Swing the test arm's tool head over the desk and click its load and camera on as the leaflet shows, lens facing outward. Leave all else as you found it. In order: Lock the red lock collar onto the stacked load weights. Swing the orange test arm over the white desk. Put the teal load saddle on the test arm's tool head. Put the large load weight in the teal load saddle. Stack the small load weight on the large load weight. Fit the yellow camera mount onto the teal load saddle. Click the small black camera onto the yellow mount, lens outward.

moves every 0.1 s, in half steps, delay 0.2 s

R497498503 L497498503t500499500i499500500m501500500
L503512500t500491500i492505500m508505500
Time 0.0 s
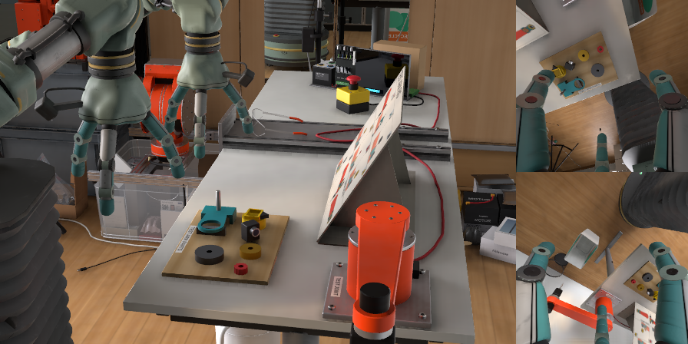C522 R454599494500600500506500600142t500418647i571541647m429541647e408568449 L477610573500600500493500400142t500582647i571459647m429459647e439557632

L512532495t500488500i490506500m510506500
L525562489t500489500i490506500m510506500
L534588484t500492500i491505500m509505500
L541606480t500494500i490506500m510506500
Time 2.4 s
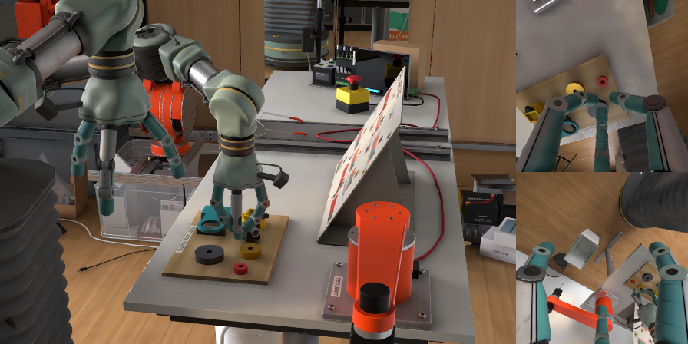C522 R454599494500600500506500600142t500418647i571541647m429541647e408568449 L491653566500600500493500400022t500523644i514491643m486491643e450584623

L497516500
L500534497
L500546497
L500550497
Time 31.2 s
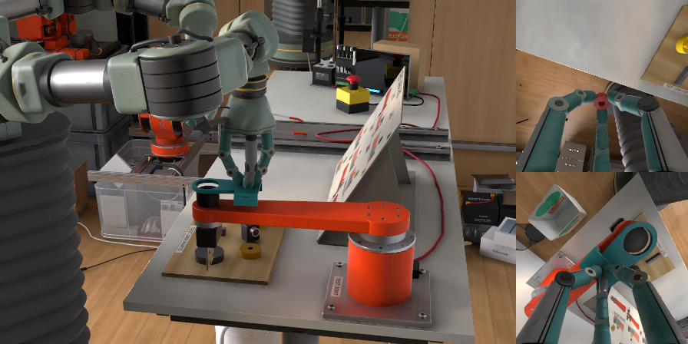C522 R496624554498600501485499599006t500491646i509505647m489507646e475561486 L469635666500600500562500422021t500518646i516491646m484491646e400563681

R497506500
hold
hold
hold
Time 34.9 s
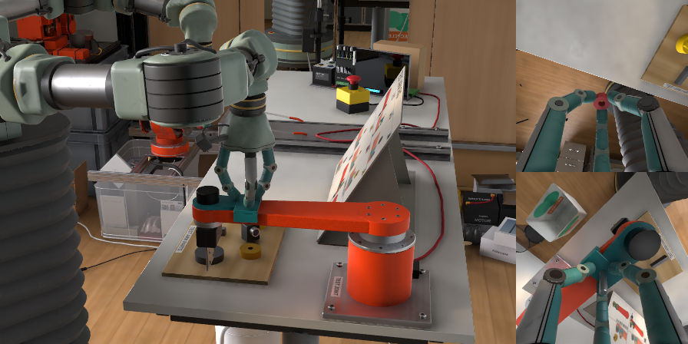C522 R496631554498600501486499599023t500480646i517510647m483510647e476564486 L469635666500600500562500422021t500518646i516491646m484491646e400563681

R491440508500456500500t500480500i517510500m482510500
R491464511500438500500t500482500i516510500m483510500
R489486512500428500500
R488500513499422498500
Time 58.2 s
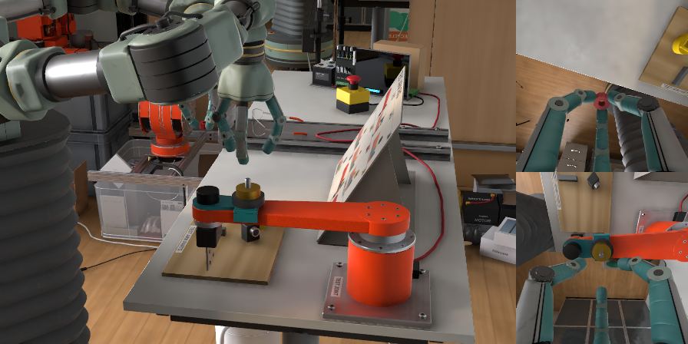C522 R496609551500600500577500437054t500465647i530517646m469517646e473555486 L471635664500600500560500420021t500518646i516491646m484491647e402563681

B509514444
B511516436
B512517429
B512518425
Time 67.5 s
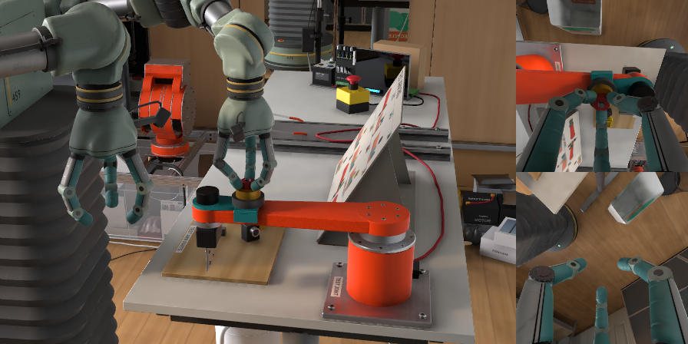C522 R449609493500600500511500401054t500465647i530517646m469517646e387555462 L496625554501600499407500463019t500516645i516492645m486491645e465558618

L497532503
hold
hold
L498534504
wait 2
L498522504
L498512504
L497502503
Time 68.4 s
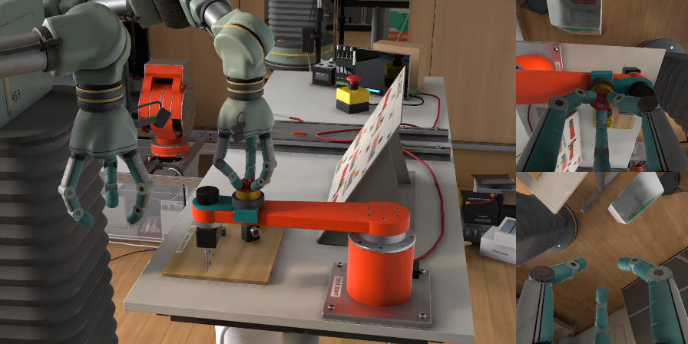C522 R449609493500600500511500401054t500465647i530517646m469517646e387555462 L496625554501600499407500463019t500516645i516492645m486491645e465559618

L495494504
L495492504
hold
hold
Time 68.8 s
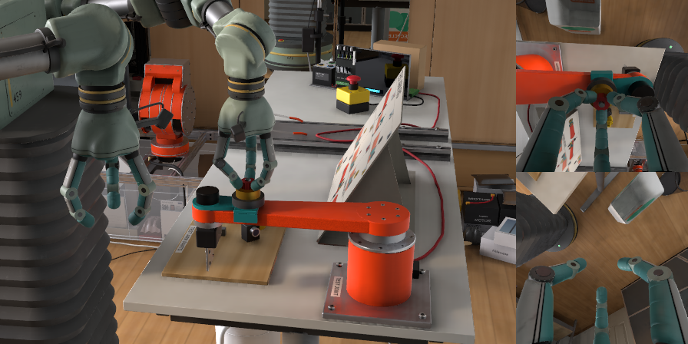C522 R450610493500600500511500401054t500465647i530517646m469517646e387555462 L496624554500600500407500463019t500517645i516492645m486491645e465558618

hold
hold
hold
L498492504
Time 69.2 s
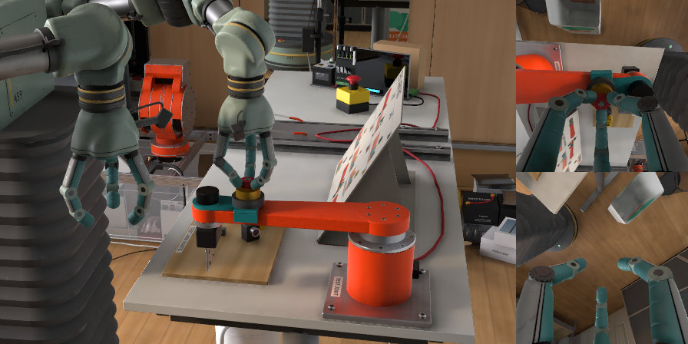C522 R450609493500600500511500401054t500465647i530517646m469517646e387555462 L495624554500600500407500463019t500517645i516492646m486491645e465557618

L498488504
hold
hold
hold
hold
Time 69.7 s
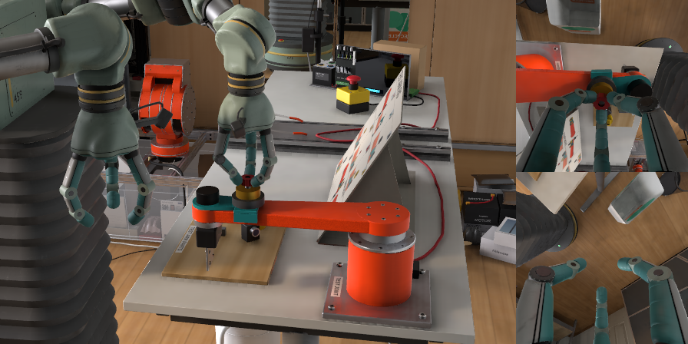C522 R450609493500600500511500401054t500465647i530517646m469517646e387555462 L496623554500600499407500463019t500517645i516492645m486491645e464556618

L497506503
L497514503
L497520503
L497520503
L495522504
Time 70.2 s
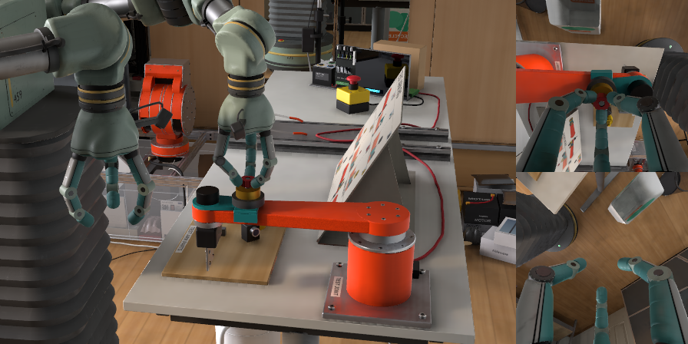C522 R450609493500600500511500401054t500465647i530517646m469517646e387555462 L496624554500600500407500463019t500517645i516492645m486491645e465557618

L498528504
L498530504
hold
hold
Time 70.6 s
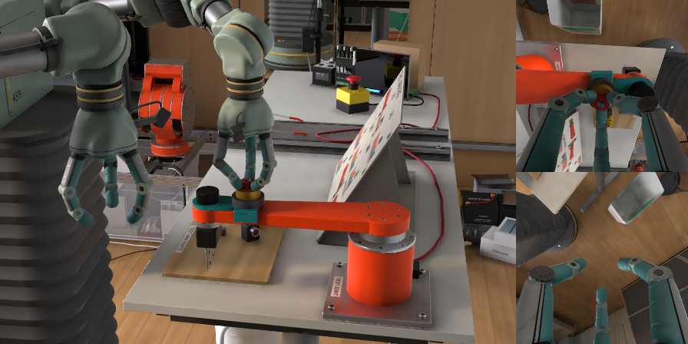C522 R449609493500600500511500401054t500465647i530517646m469517646e387555462 L496625554501600499407500463019t500517645i516492645m486491645e465558618

L497532503
L497534503
hold
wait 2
L498524504
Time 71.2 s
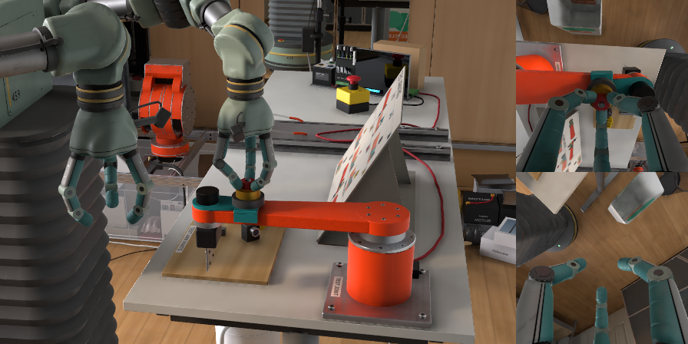C522 R449609493500600500511500401054t500465647i530517646m469517646e387555462 L496625554501600499407500463019t500516645i516492645m486491645e465558618

L498512504
L498502504
L495494504
L495492504
hold
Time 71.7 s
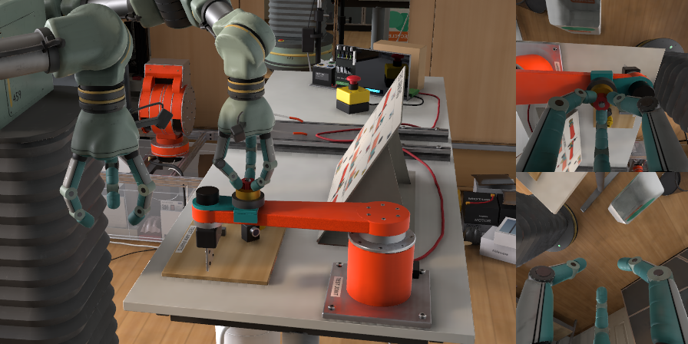C522 R450610493500600500511500401054t500465647i530517646m469517646e387555462 L496624554500600499407500463019t500517645i516492645m486491645e465558618

hold
hold
hold
hold
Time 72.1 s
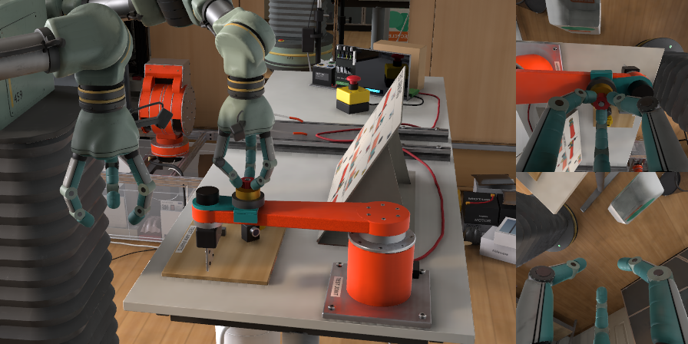C522 R450609493500600500511500401054t500465647i530517646m469517646e387555462 L495624554500600500407500463019t500517645i516492645m486491645e465557618

L498492504
L498488504
hold
hold
hold
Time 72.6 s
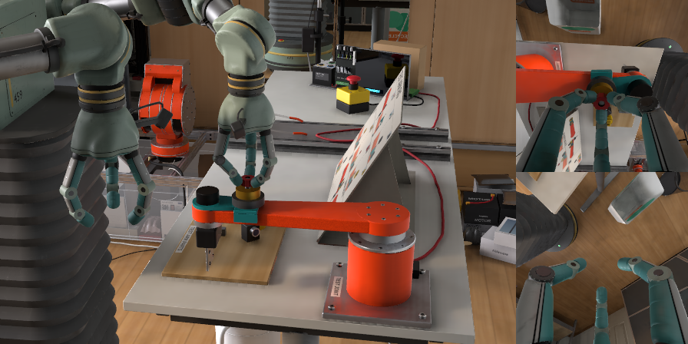C522 R450609493500600500511500401054t500465647i530517646m469517646e387555462 L496623554500600500407500463019t500517645i516492645m486491645e464557618

hold
L497506503
L497514503
L497520503
L497520503
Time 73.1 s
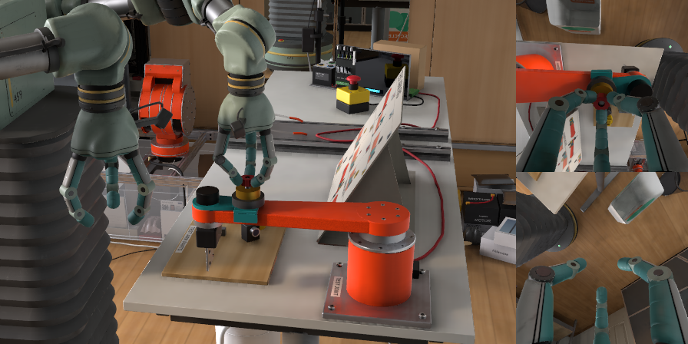C522 R450609493500600500511500401054t500465647i530517646m469517646e387555462 L496623554500600500407500463019t500517645i516492645m486491645e464557618

L497522505
L497528505
L498530504
hold
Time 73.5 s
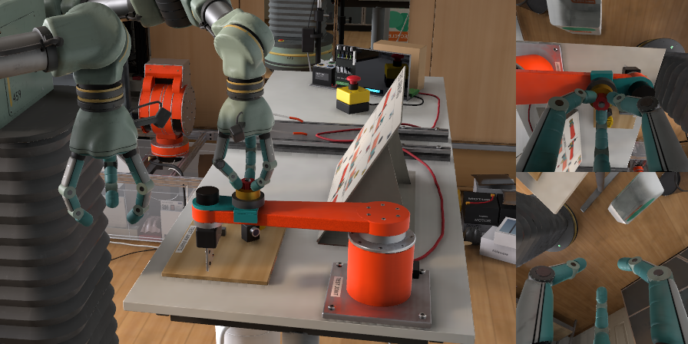C522 R449609493500600500511500401054t500465647i530517646m469517646e387555462 L496625554501600499407500463019t500517645i516492645m486491645e465558618

hold
L497532503
L497534503
hold
hold
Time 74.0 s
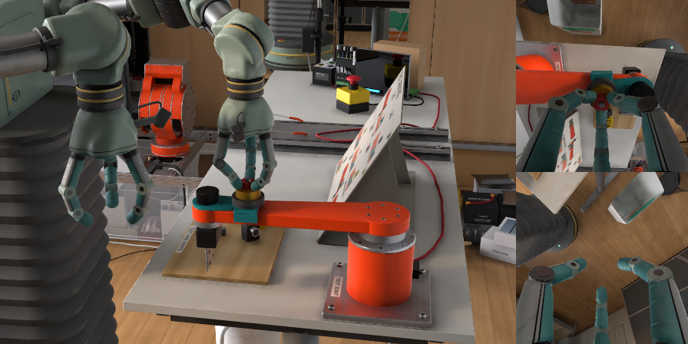C522 R449609493500600500511500401054t500465647i530517646m469517646e387555462 L496625554501600499407500463019t500516645i516492645m486491645e465558618

hold
L498524504
L498512504
L498502504
L497494503
L495492504
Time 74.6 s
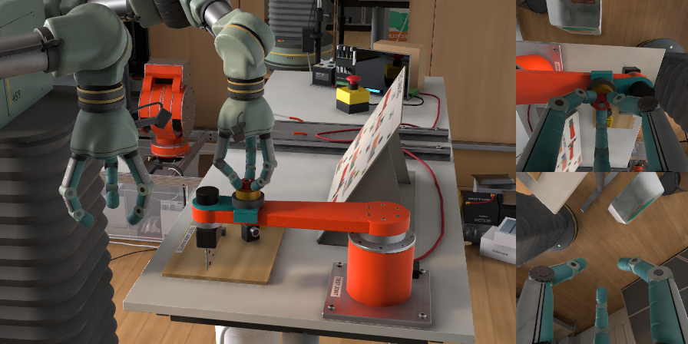C522 R450609493500600500511500401054t500465647i530517646m469517646e387555462 L496624554500600499407500463019t500517645i516492645m486491645e465558617

hold
L497494505
hold
hold
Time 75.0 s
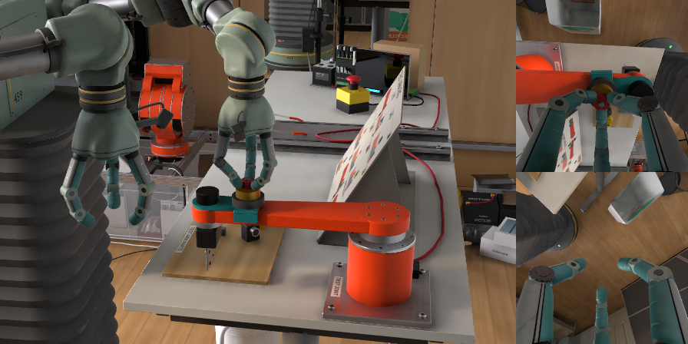C522 R450609493500600500511500401054t500465647i530517646m469517646e387555462 L496624554500600500407500463019t500517645i516492645m486491645e464557618

hold
L497492503
L497488503
hold
hold
